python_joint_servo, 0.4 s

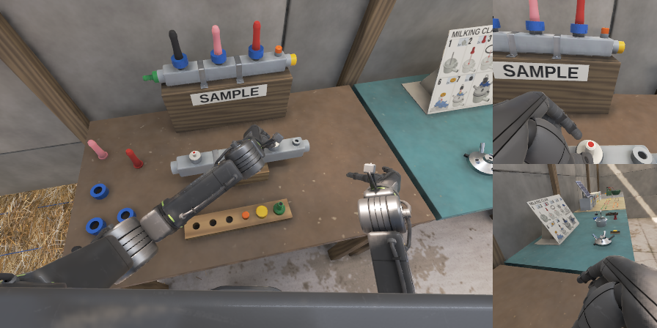R joints -21 11 2 131 -25 -64 103, 431 -312 185, 73 16 -67, 21 -98 0, 60, tips 13 -11 103, 13 88 104, 5 37 62, -9 33 55, -18 32 51. L joints 25 9 -52 93 -11 -59 103, 551 -62 161, 33 -61 -72, -88 -47 -1, 11, tips 13 -22 104, 13 -53 106, 6 -37 56, -8 -35 49, -18 -34 45. Torso joints 855. Base. Head 1 58. Camera 122 0 711, 53 1 -85, 1 -100 0
right.servo_j([-0.363, 0.192, 0.033, 2.286, -0.434, -1.124, 1.803])
right.gripper.move(0.060)
right.move_thumb(0.013, -0.011, 0.103)
right.move_index(0.013, 0.088, 0.104)
right.move_middle(0.005, 0.037, 0.062)
right.move_ring(-0.009, 0.033, 0.055)
right.move_little(-0.018, 0.032, 0.051)
left.servo_j([0.441, 0.149, -0.901, 1.625, -0.198, -1.037, 1.791])
left.gripper.move(0.011)
left.move_thumb(0.013, -0.022, 0.104)
left.move_index(0.013, -0.053, 0.106)
left.move_middle(0.006, -0.037, 0.056)
left.move_ring(-0.008, -0.035, 0.049)
left.move_little(-0.018, -0.034, 0.045)
torso.move(0.855)
base.move(0.000, 0.000, 0.000)
head.move(0.014, 1.010)

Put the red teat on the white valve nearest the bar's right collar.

right.servo_j([-0.362, 0.193, 0.033, 2.288, -0.433, -1.127, 1.802])
right.move_thumb(0.013, -0.010, 0.103)
right.move_index(0.013, 0.089, 0.104)
right.move_middle(0.005, 0.036, 0.062)
right.move_ring(-0.009, 0.034, 0.055)
left.servo_j([0.345, 0.330, -0.794, 1.864, -0.215, -1.150, 1.863])
left.gripper.move(0.036)
left.move_thumb(0.013, -0.006, 0.104)
left.move_index(0.013, -0.071, 0.105)
left.move_middle(0.005, -0.037, 0.061)
left.move_ring(-0.008, -0.034, 0.055)
left.move_little(-0.018, -0.034, 0.048)
